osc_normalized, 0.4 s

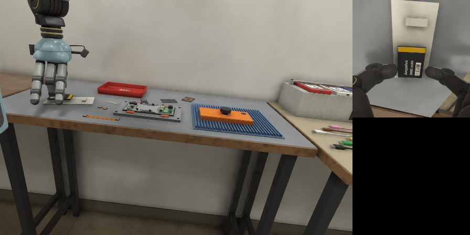R 616 -44 29, -1 0 -100, -100 -7 1, 49, tips 0 -37 159, 30 124 157, 0 35 161, -30 125 157. Camera -128 -285 254, 90 -21 -37, -19 -98 10

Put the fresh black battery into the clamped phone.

[0.000, -0.003, -0.059, 0.000, 0.000, 0.000, 0.35, 0.000, 0.000, 0.000, 0.000, 0.000, 0.000, 0.000, 0.000, 0.000, 0.000, 0.000, 0.000]
